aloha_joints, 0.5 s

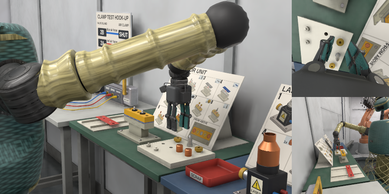R joints 117 41 57 112 105 70 -18, 688 -157 89, 0 0 -100, 98 -17 0, 44. Torso joints 575. Camera -411 -1201 520, 65 73 -21, 74 -67 0
[2.049, 0.722, 0.997, 1.952, 1.828, 1.225, -0.314, 0.40, 0.575]

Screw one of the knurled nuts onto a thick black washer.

[2.033, 0.719, 0.987, 1.954, 1.811, 1.208, -0.308, 0.40, 0.575]
